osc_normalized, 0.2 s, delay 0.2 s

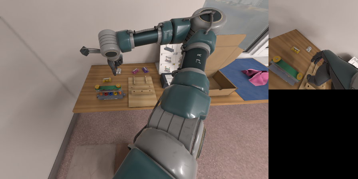R 437 -361 230, 1 1 -100, 70 -72 0, 45, tips 15 17 124, 24 77 126, 6 77 125, -10 40 66, -21 39 60. Base. Head -54 50. Camera 83 -89 570, 39 -50 -77, -80 -59 -2

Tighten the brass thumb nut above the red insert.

[-0.071, -0.083, -0.024, -0.003, -0.003, 0.070, 0.07, 0.000, 0.000, 0.000, 0.000, 0.000, 0.000, 0.000, 0.000, 0.000, 0.000, 0.000, 0.000, 0.000, 0.000, 0.000, -0.003, 0.003, 0.002, 0.000, 0.000]
